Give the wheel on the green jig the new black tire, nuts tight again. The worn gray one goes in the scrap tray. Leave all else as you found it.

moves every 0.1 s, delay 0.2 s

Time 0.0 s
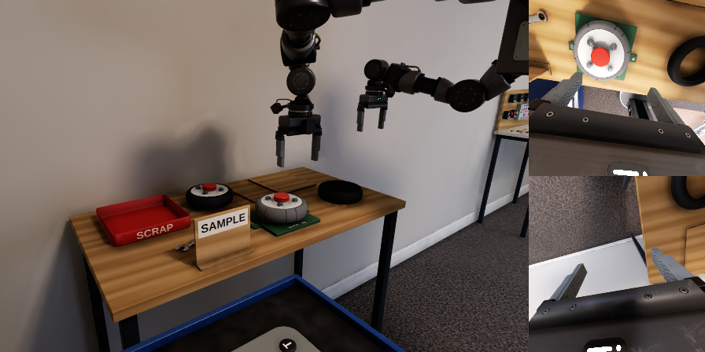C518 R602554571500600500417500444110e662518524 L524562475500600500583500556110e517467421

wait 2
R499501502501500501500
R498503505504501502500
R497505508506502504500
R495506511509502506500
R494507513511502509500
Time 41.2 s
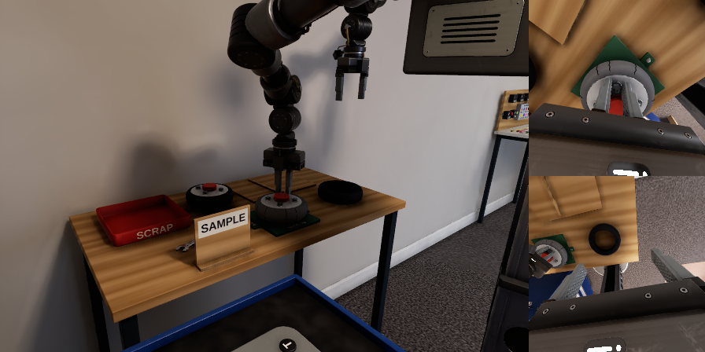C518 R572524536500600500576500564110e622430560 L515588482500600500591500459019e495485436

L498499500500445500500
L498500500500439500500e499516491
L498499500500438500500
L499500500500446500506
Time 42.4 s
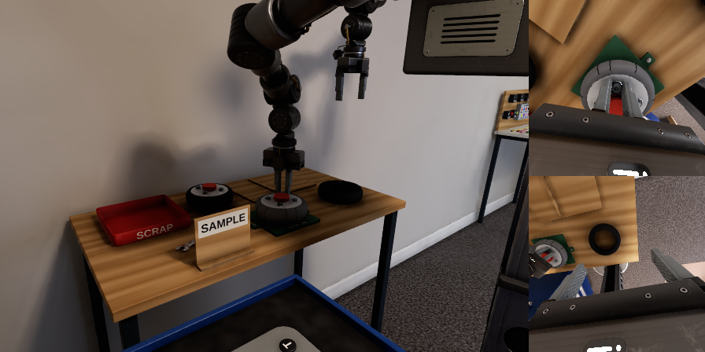C518 R572523536500600500576500564110e622430560 L515587482500600500587500450019e495485435

L499500500500445500500e498514492
L498500500500439500500
L498500500500438500500
L499500500500442500500
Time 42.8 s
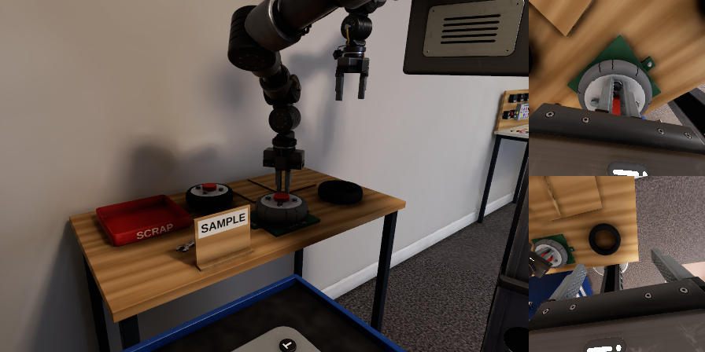C518 R572523536500600500576500564110e622430560 L515587482500600500598500482013e495486435

L499500500500461500500
hold
hold
hold
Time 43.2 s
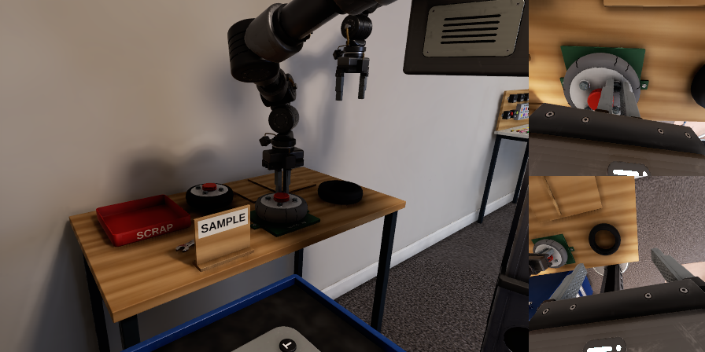C518 R572523536500600500576500564110e622430560 L514587482500600500589500545013e495492432

L501500500501523500506e499491505
L501500500501546500500
L501500500500561500500
L501500500500561500500
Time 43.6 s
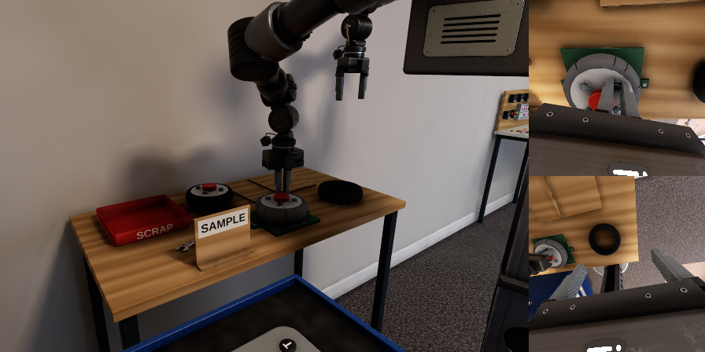C518 R572523536500600500576500564110e622430560 L514587482500600500596500529018e494491432

L502499500500562500500e502482510
L502499499500554500491
L500499499500516500500
L499500500500473500500
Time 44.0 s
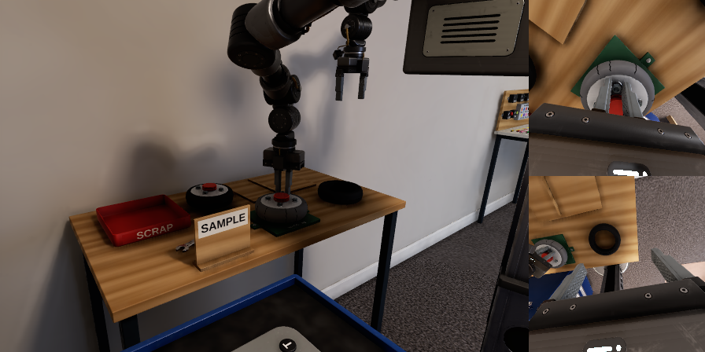C518 R572524536500600500576500564110e622430560 L515587483500600500587500450019e495485436

L498500500500445500500e498515491
L498500500500438500500
L498500500500437500500
L499501500500446500510
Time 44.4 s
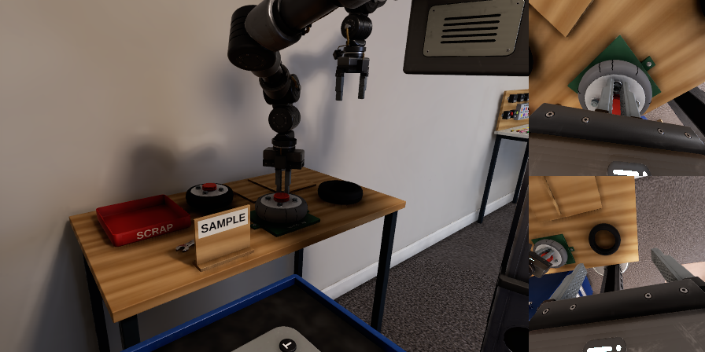C518 R572523536500600500576500564110e622430560 L515587482500600500598500481013e495486435

L500501500500484500506e500503499
L501500500500527500500
L501500500500555500500
L501499500500562500500
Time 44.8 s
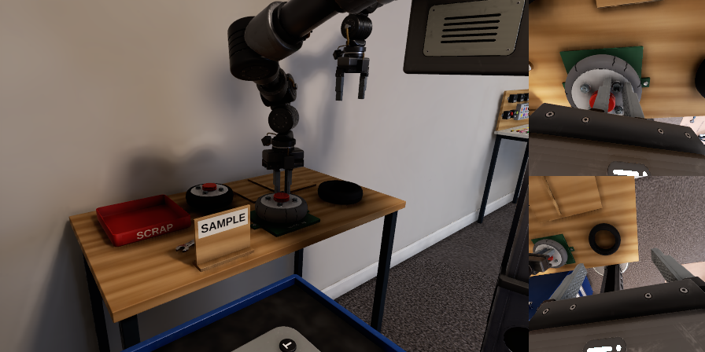C518 R572523536500600500576500564110e622430560 L514587482500600500596500528023e495491432

L501500499500561500500e501482509
L502499499501554500491
L500499499500516500500
L499499500500474500500
